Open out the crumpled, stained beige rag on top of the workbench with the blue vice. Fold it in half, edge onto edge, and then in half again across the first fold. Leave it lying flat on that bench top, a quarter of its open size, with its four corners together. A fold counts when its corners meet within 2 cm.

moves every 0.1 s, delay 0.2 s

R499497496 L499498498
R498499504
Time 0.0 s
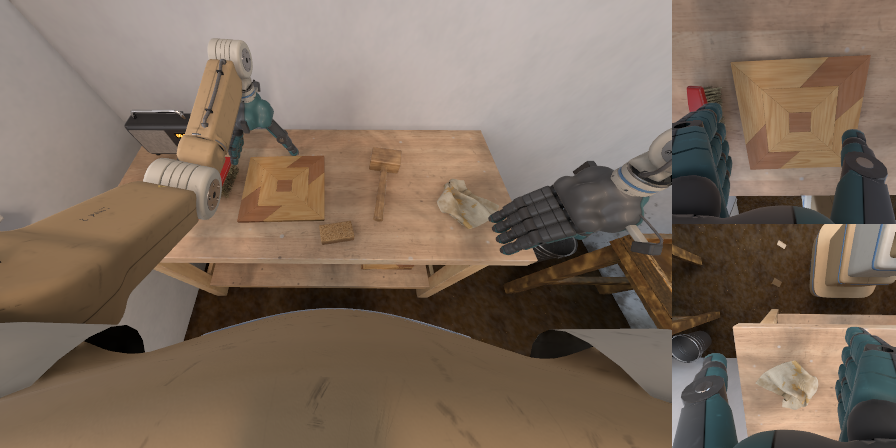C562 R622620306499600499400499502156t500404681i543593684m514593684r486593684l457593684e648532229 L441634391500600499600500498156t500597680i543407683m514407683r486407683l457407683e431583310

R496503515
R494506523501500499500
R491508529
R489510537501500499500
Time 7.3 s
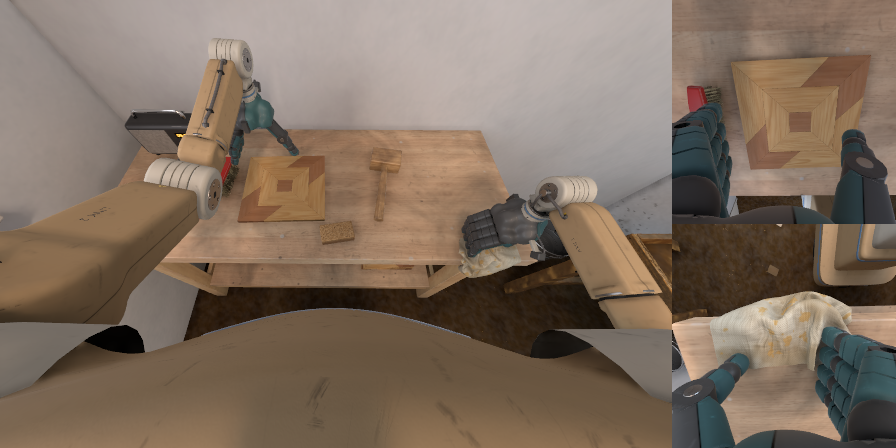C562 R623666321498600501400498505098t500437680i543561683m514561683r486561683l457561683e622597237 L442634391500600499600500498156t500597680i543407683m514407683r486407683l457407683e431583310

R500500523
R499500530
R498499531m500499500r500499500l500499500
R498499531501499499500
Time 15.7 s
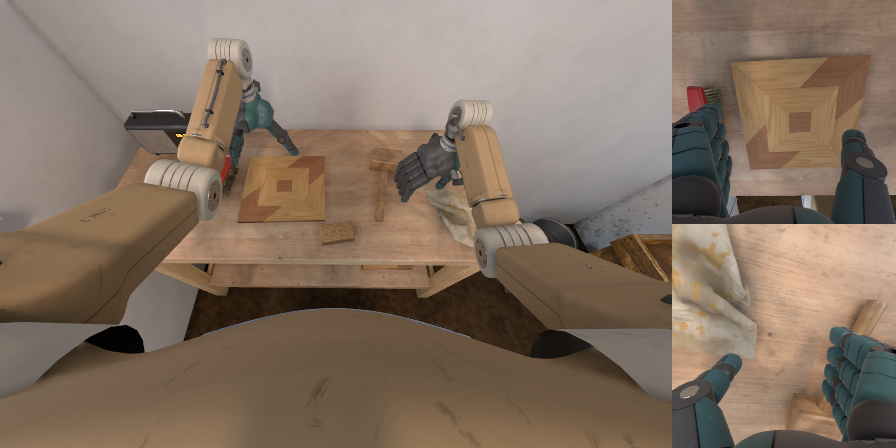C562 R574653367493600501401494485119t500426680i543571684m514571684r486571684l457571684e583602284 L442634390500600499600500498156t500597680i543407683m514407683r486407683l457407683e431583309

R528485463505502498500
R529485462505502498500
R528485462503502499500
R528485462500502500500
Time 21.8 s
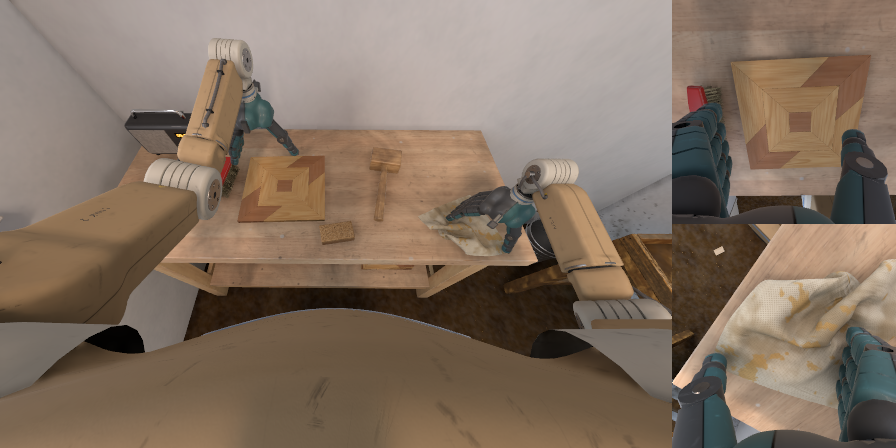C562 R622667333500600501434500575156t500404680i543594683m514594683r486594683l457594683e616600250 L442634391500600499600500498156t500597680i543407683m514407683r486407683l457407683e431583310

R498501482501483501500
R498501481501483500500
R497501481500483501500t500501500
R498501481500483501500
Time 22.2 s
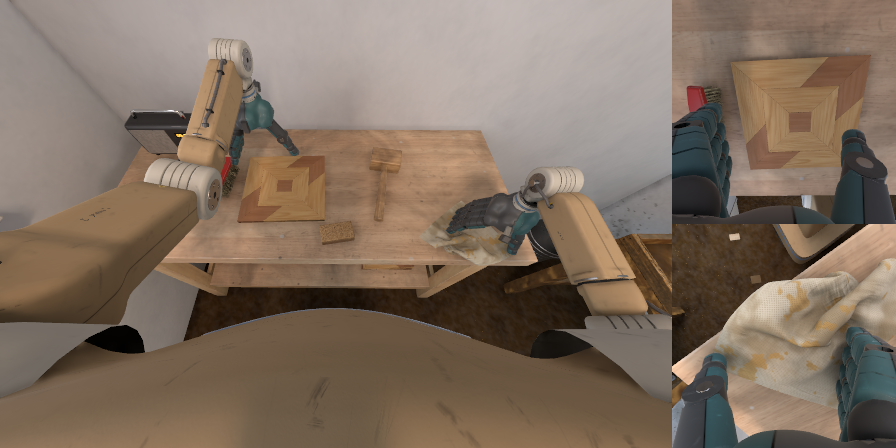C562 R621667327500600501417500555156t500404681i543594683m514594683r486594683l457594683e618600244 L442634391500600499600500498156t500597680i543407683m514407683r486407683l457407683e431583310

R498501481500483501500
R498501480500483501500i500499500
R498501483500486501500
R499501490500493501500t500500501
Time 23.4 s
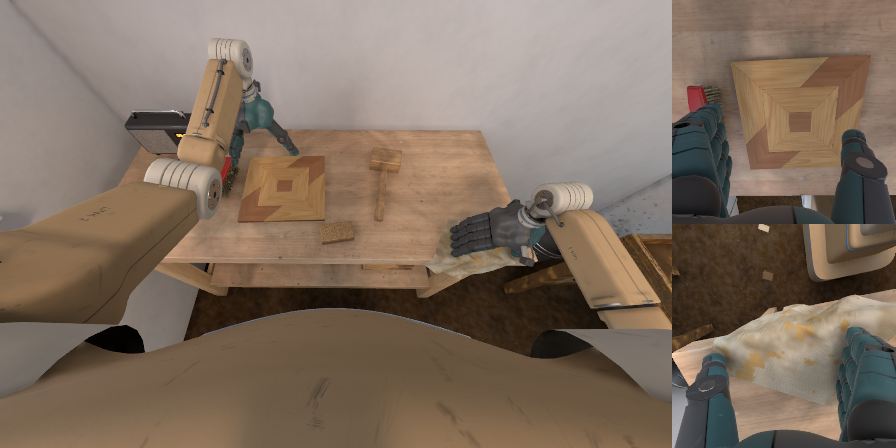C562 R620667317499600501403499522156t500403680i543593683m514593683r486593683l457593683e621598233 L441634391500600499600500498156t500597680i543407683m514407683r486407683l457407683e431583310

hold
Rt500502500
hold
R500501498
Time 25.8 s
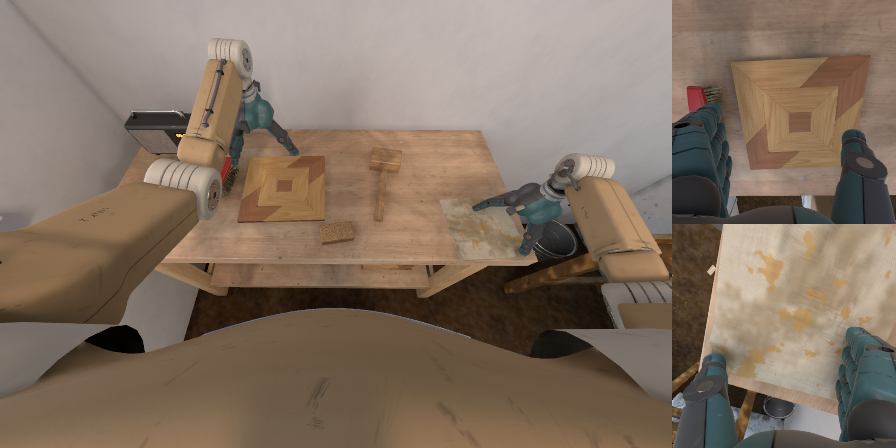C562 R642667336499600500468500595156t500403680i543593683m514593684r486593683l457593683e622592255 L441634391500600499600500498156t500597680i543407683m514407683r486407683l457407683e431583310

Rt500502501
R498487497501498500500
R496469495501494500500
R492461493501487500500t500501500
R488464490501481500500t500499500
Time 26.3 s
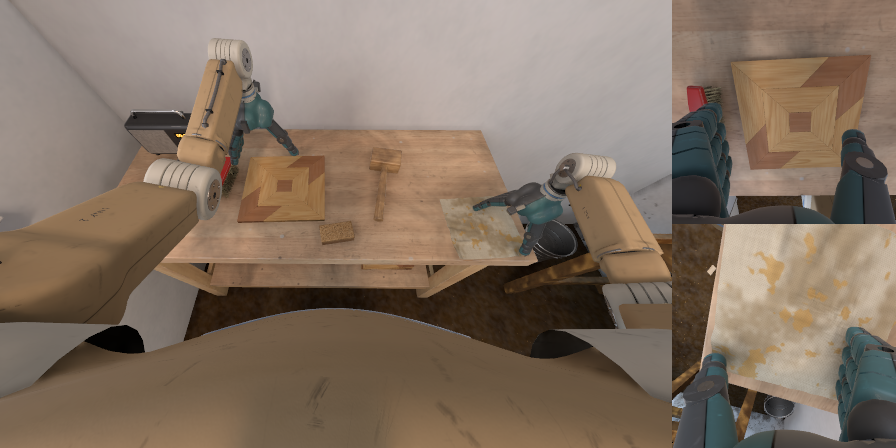C562 R642665336499600500466500594156t500404681i543593684m514593684r486593684l457593684e623591254 L441634391500600499600500498156t500597680i543407683m514407683r486407683l457407683e431583309

R484471488500475499500
R482475487500470499500
R482478487499469500500
R482479486499469500500
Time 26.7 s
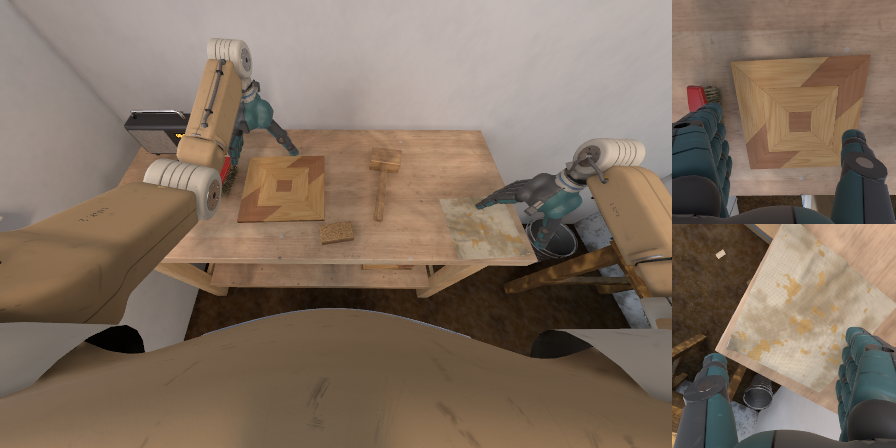C562 R637651332500600502442499581156t500404681i543593684m514593684r486593684l457593684e629586248 L441634391500600499600500498156t500597680i543407683m514407683r486407683l457407683e430583310

R481478486499468500500
R482477486499468500500
R482477486500468500500
R482478486500469500500
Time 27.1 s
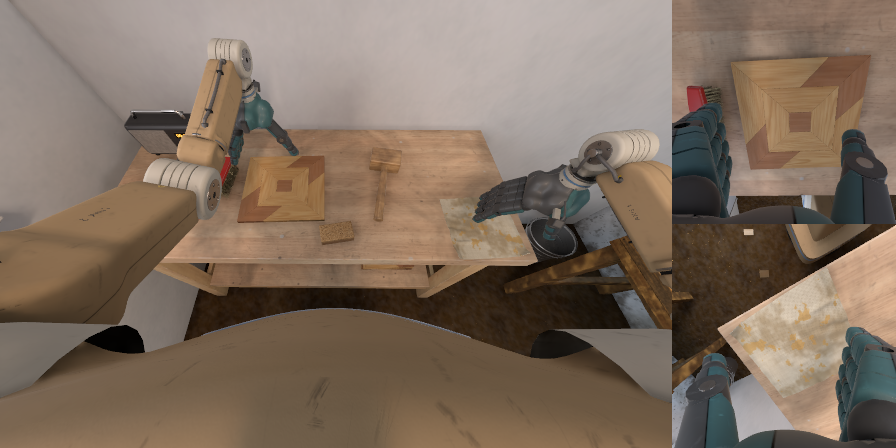C562 R629642327501600501411500545156t500403680i543593684m514593684r486593684l457593684e633582243 L441634391500600499600500498156t500597680i543407683m514407683r486407683l457407683e431583310

R487484490499478500500
R495493495
hold
hold
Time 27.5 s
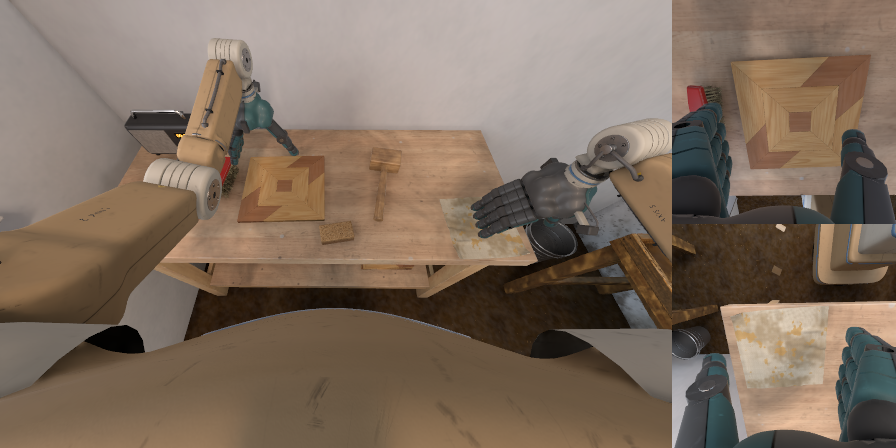C562 R623634322501600502400501503156t500403680i543593684m514593684r486593684l457593684e637577240 L441634391500600499600500498156t500597680i543407683m514407683r486407683l457407683e431583310

R496500501500500501500t500501500i500499500m500499500r500499500l500499500
R493502503t500507500i500493500m500493500r500493500l500493500
R491503504499499500500t500512500i500488500m500488500r500488500l500488500
R490503505i500489500m500489500r500489500l500489500
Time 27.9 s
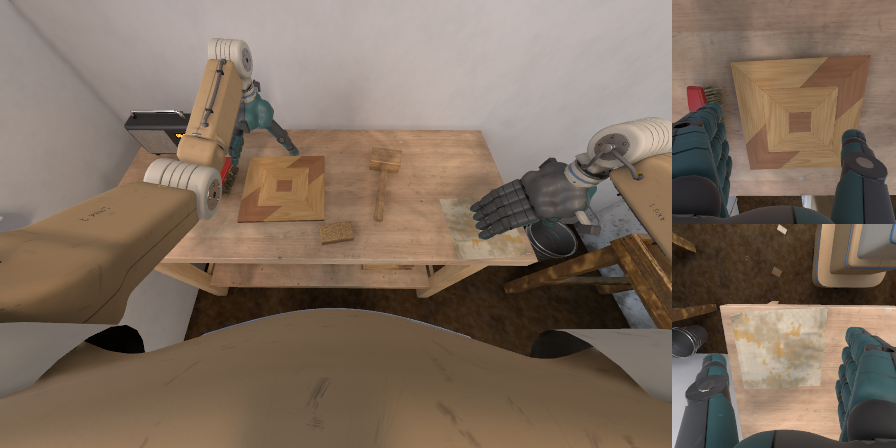C562 R622634322499600501400499502156t500404681i543593684m514593684r486593684l457593684e636578240 L441634391500600499600500498156t500597680i543407683m514407683r486407683l457407683e431583310

R490504505t500509499i500489500m500489500r500489500l500489500
R491504505t500509499i500489500m500489500r500489500l500489500
R491504505t500510499i500489499m500489499r500489499l500489499
R491504504500499500500t500510499i500489499m500489499r500489499l500489499
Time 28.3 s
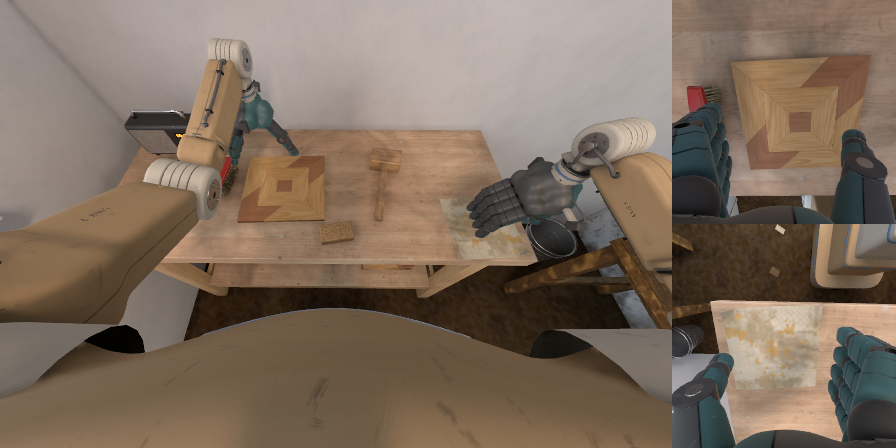C562 R618637325499600500400499501138t500415681i543579684m514579684r486579684l457579684e632584244 L441634391500600499600500498156t500597680i543407683m514407683r486407683l457407683e431583310

R490504504t500510500i500489500m500489500r500489500l500489500
R490504505t500511500i500488500m500488500r500488500l500488500
R491504505t500511500i500487500m500487500r500487500l500487500
R491504505t500511500i500488500m500488500r500488500l500488500
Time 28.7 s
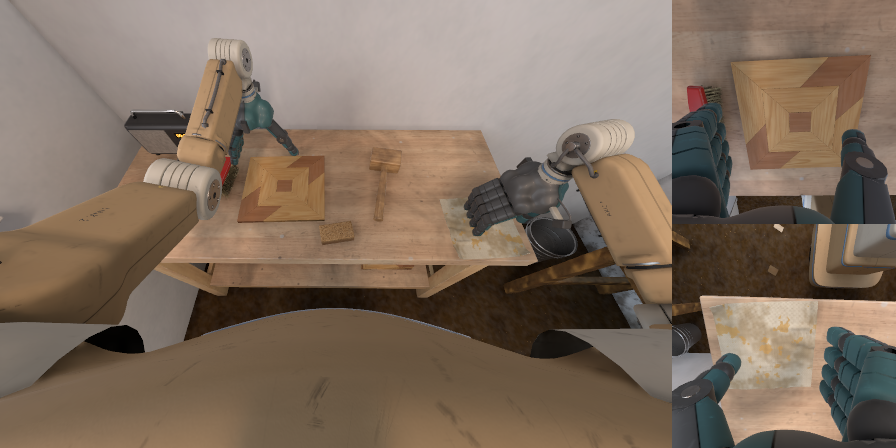C562 R615639328499600500400499500114t500426681i543566683m514566683r486566683l457566683e627590247 L441634391500600499600500498156t500597680i543407683m514407683r486407683l457407683e431583310

R490504505501499500500t500511500i500488500m500488500r500488500l500488500
R490504505t500511500i500488500m500488500r500488500l500488500
R491504504t500511500i500488500m500488500r500488500l500488500
R491504505500499500500t500511500i500488500m500488500r500488500l500488500
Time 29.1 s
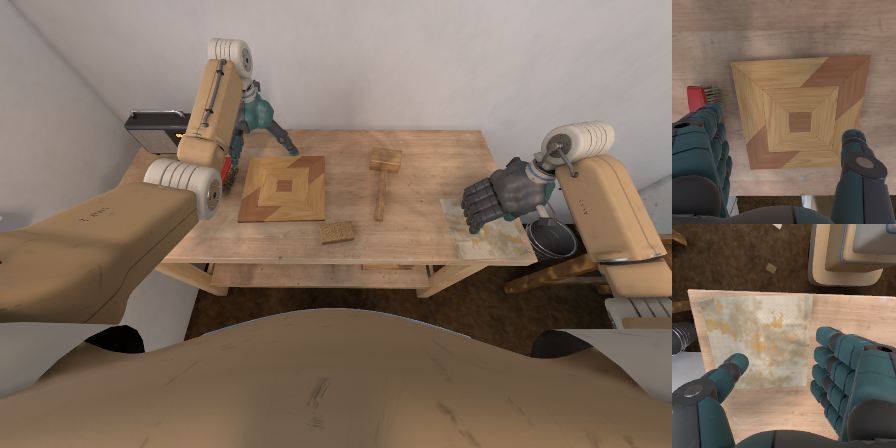C562 R611642331499600500400499499088t500437681i543551683m514551683r486551683l457551683e622594250 L441634391500600499600500498156t500597680i543407683m514407683r486407683l457407683e431583310

R491504505t500512500i500488500m500488500r500488500l500488500
R490504505t500512500i500488500m500488500r500488500l500488500
R491505505t500512500i500488500m500488500r500488500l500488500
R491505504t500512500i500494500m500494500r500494500l500494500
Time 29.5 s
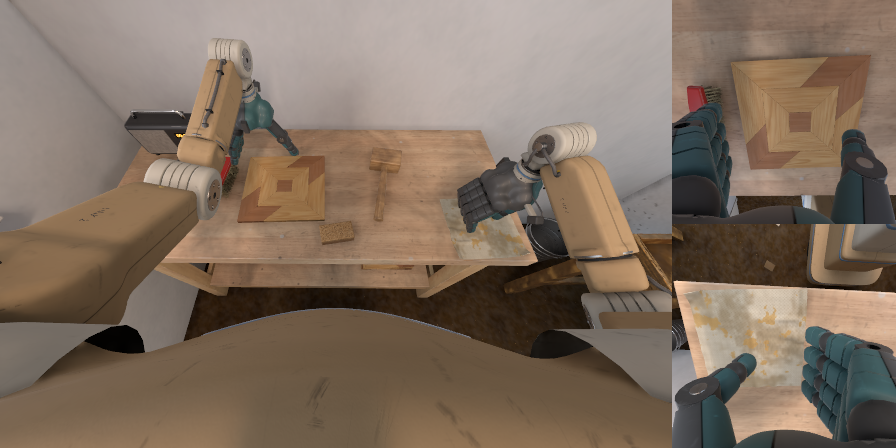C562 R607645333499600500400499498062t500449681i543537684m514537684r486537684l457537684e617598253 L441634391500600499600500498156t500597680i543407683m514407683r486407683l457407683e431583310

R493506502500499499500t500512500i500495500m500495500r500495500l500495500
R496507501t500513500i500496500m500496500r500496500l500496500
R497509500t500513499
R498510500t500506498i500496499m500496499r500496499l500496499
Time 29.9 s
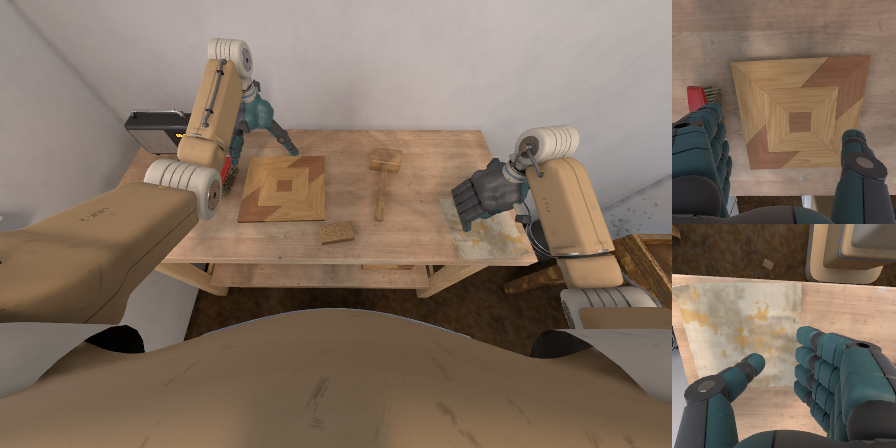C562 R604648336500600500400500498040t500461681i543527684m514527684r486527684l457527684e612602255 L441634391500600499600500498156t500597680i543407683m514407683r486407683l457407683e431583309

R499510499501500499500t500502500i500499500m500499500r500499500l500499500
R499511498t500502500
R499514498500500499500t500510497i500497499m500497499r500497499l500497499
R499517499t500502500i500501500m500501500r500501500l500501500
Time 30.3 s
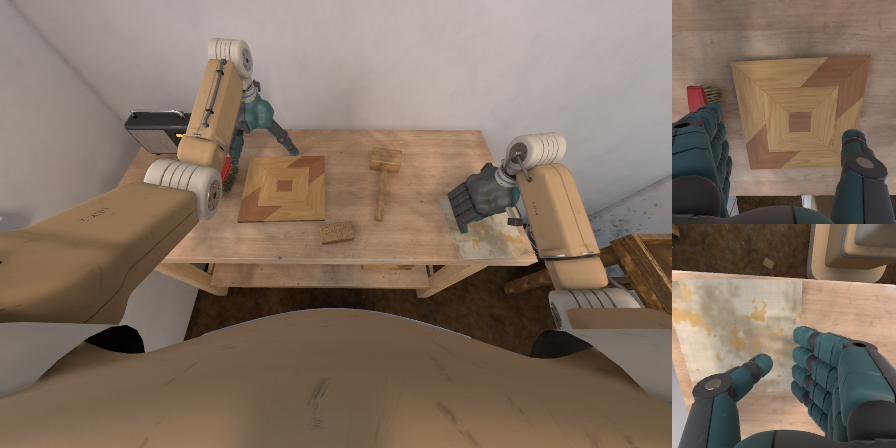C562 R604653336500600500400500497026t500470680i543522683m514522683r486522683l457522683e609604255 L441634391500600499600500498156t500597680i543407683m514407683r486407683l457407683e431583309

R499521499t500503500i500499500m500499500r500499500l500499500
R499522498t500507498i500497499m500497499r500497499l500497499
R499513498t500500501i500501500m500501500r500501500l500501500
R499502499
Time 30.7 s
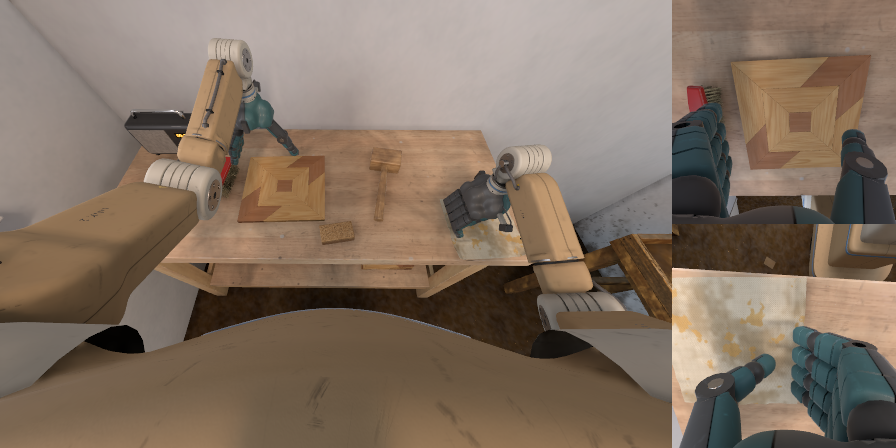C562 R604661336501600500400501497022t500474679i543522683m514522683r486522683l457522683e606607254 L441634391500600499600500498156t500597680i543407683m514407683r486407683l457407683e431583310

hold
Rt500498501
hold
R499499499
R499501499
R499502499
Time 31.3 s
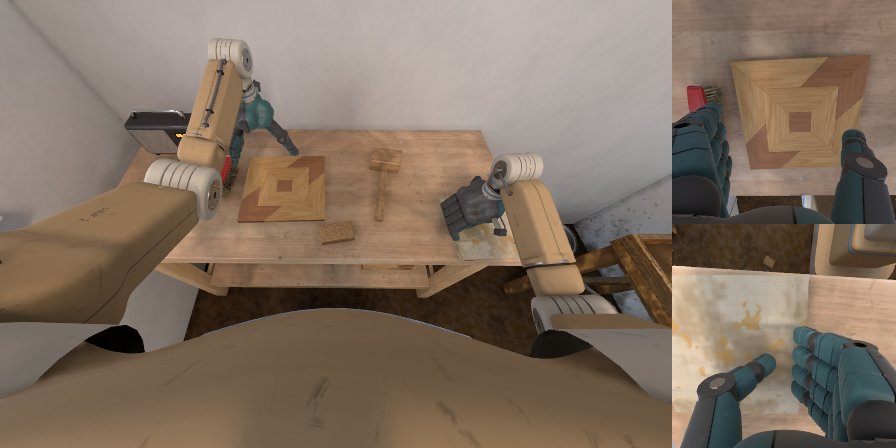C562 R603665336501600500400501497022t500475680i543523683m514523683r486523683l457523683e604608253 L441634391500600499600500498156t500597680i543407683m514407683r486407683l457407683e431583310

R499502499
R499502498t500499500
Ri500501501m500501501r500501501l500501501
hold
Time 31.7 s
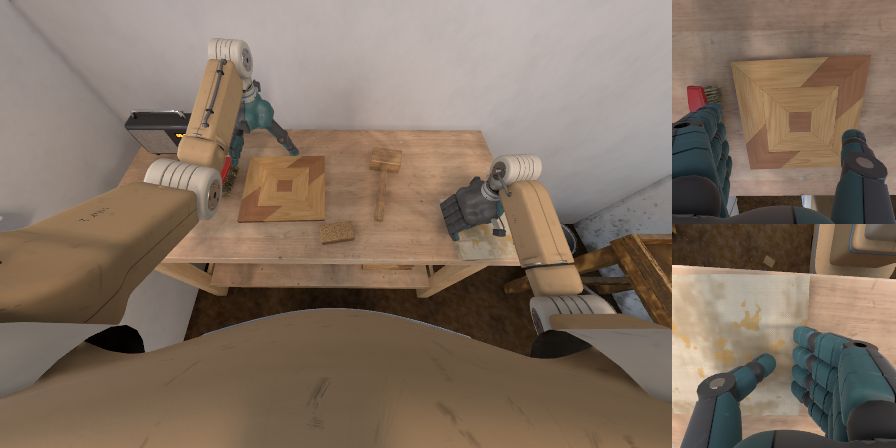C562 R604666336501600500400501497022t500475680i543523683m514523683r486523683l457523683e604608253 L441634391500600499600500498156t500597680i543407683m514407683r486407683l457407683e431583310

Rt500499500
hold
Rt500499500
R500502499t500502501i500498501m500498501r500498501l500498501
R501501499500501499500t500504500i500496500m500496500r500496500l500496500
R502501498500501498500t500505500i500495500m500495500r500495500l500495500
R503502498t500505500i500495500m500495500r500495500l500495500
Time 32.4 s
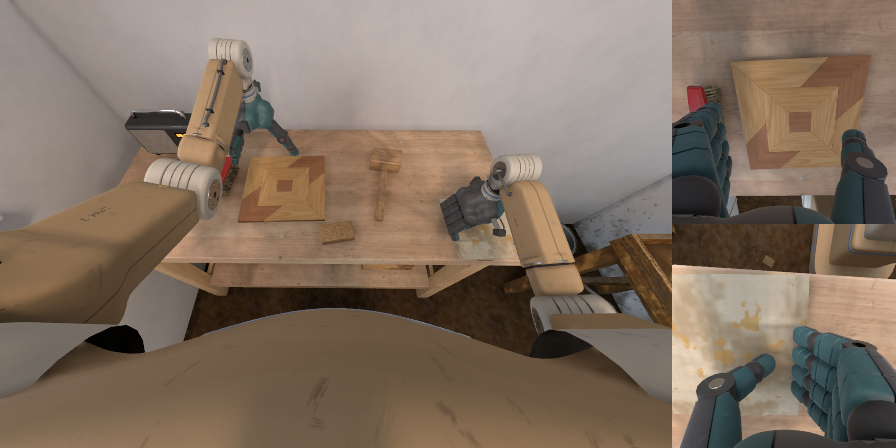C562 R604666337501600500400501497022t500474680i543522683m514522683r486522683l457522683e604608254 L442634391500600499600500498156t500597680i543407683m514407683r486407683l457407683e432583310

R503501498t500505500i500495500m500495500r500495500l500495500
R504501498t500505500i500496500m500496500r500496500l500496500
R504501498500500499500t500505500i500495500m500495500r500495500l500495500
R504501498t500505500i500496500m500496500r500496500l500496500
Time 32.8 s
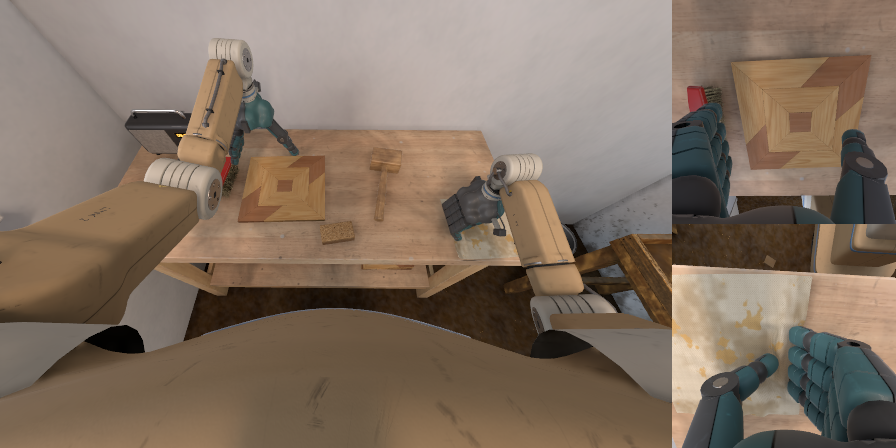C562 R605666337502600500400502498011t500479680i543516683m514516683r486516683l457516683e604608254 L442634391500600499600500498156t500597680i543407683m514407683r486407683l457407683e432583310

R503501498500500498500t500505500i500496500m500496500r500496500l500496500
R503501498t500505500i500496500m500496500r500496500l500496500
Rt500505500i500496500m500496500r500496500l500496500
Rt500505500i500496500m500496500r500496500l500496500
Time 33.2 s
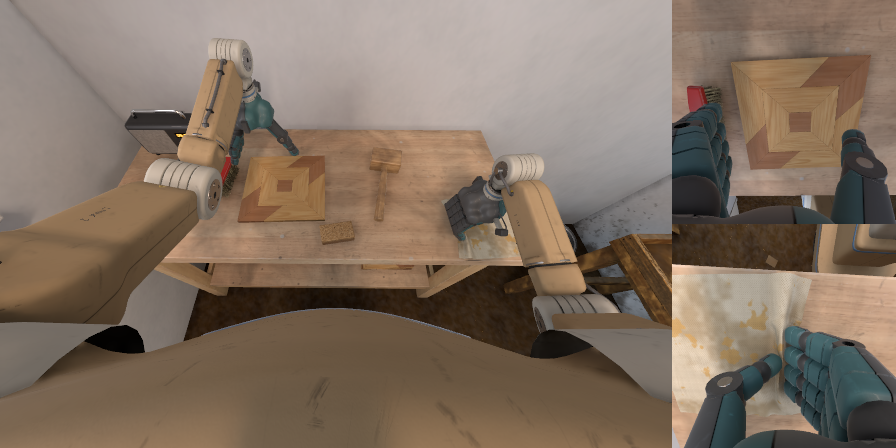C562 R606666337503600500400503498001t500484680i543511683m514511683r486511683l457511683e605608254 L442634391500600499600500498156t500597680i543407683m514407683r486407683l457407683e431583310

Rt500505500i500496500m500496500r500496500l500496500
Rt500500499i500496500m500496500r500499500l500496500
Rt500506497i500498499m500498499r500498499l500498499
R501502497t500516493i500494497m500494497r500494497l500494497
Rt500525488i500490496m500490496r500490496l500490496
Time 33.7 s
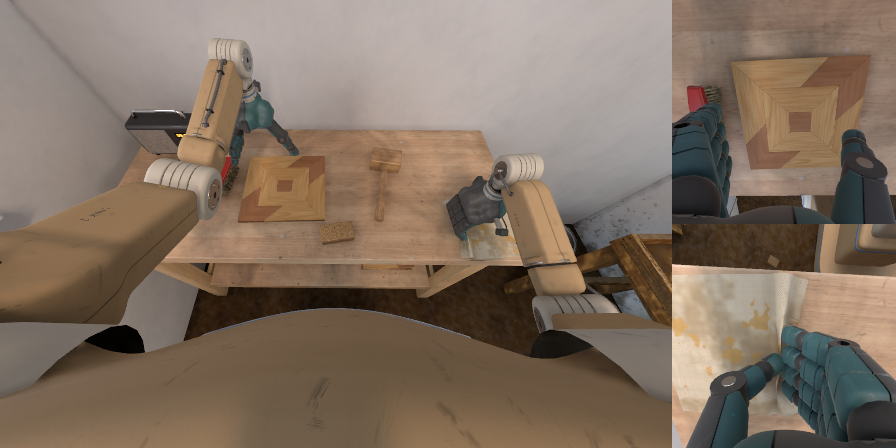C562 R606666337504600500400504498000t500486681i543507684m514507684r486507684l457507684e605608254 L442634391500600499600500498156t500597680i543407683m514407683r486407683l457407683e432583310

Rt500527486i500489495m500489495r500489495l500489495
hold
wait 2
R509490498500500501500
R519479499500500502500
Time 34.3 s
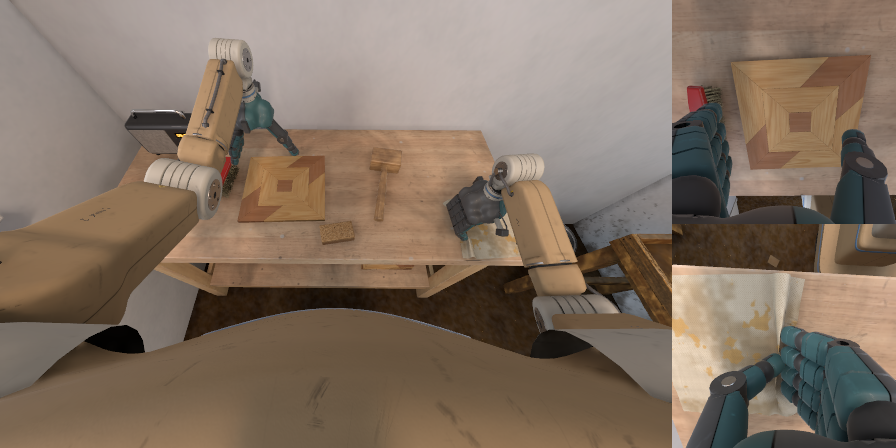C562 R607666337504600500400504498000t500488680i543506683m514506683r486506683l457506683e605608253 L442634391500600499600500498156t500597680i543407683m514407683r486407683l457407683e431583310

R526474500500500503500
R528477500
R529484500
R529491500
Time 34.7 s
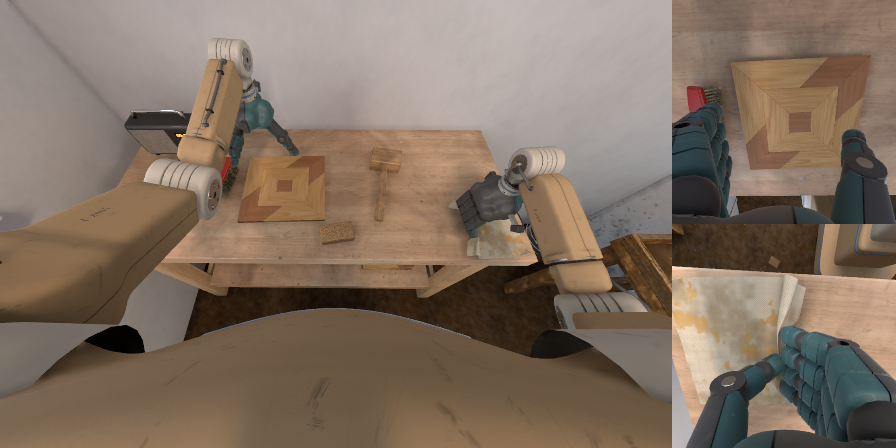C562 R613660336501600500400501498000t500488680i543506683m514506683r486506683l457506683e613602253 L442634391500600499600500498156t500597680i543407683m514407683r486407683l457407683e431583310

R530498501
R530504500
R527509500
R524512500
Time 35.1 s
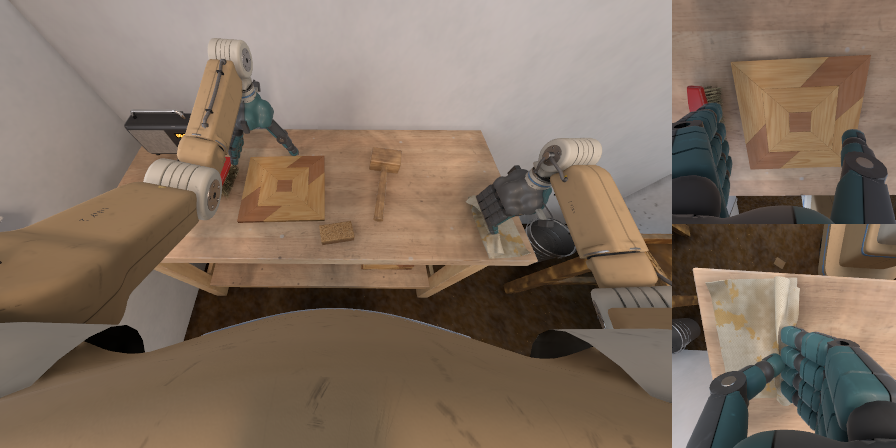C562 R627657337500600500400500497000t500488680i543506683m514506683r486506683l457506683e621594254 L441634391500600499600500498156t500597680i543407683m514407683r486407683l457407683e431583310

R521512499
R517511499
R509505499
hold
